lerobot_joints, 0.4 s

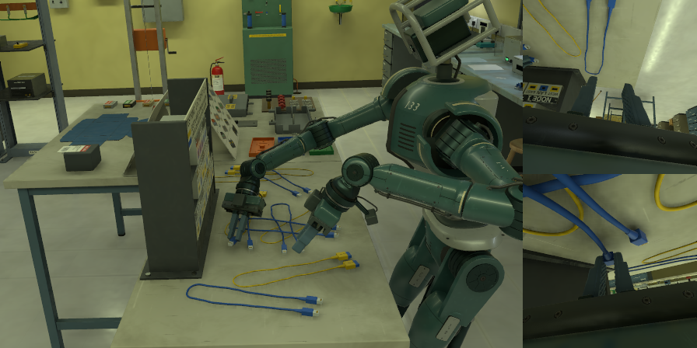R joints 61 20 -75 68 85 -44 -32, 588 22 892, 26 65 -71, -93 37 0, 13. L joints 128 97 -122 127 -101 63 -161, 421 370 1059, 56 -14 -82, 26 97 1, 37. Torso joints 442. Base. Camera 481 1387 1615, 2 -93 -37, -100 0 -3
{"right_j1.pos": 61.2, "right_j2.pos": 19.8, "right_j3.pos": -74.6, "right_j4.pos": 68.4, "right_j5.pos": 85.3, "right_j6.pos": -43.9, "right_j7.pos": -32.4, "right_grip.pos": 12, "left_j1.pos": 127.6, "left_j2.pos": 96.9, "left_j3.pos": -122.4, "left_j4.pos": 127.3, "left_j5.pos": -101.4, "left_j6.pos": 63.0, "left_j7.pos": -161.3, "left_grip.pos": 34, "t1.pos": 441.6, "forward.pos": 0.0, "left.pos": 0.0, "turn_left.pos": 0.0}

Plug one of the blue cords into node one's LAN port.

{"right_j1.pos": 67.5, "right_j2.pos": 22.7, "right_j3.pos": -77.7, "right_j4.pos": 79.3, "right_j5.pos": 73.7, "right_j6.pos": -44.5, "right_j7.pos": -7.0, "right_grip.pos": 0, "left_j1.pos": 127.6, "left_j2.pos": 96.9, "left_j3.pos": -122.5, "left_j4.pos": 127.3, "left_j5.pos": -101.4, "left_j6.pos": 62.9, "left_j7.pos": -161.3, "left_grip.pos": 34, "t1.pos": 441.7, "forward.pos": 0.1, "left.pos": 0.0, "turn_left.pos": 0.0}
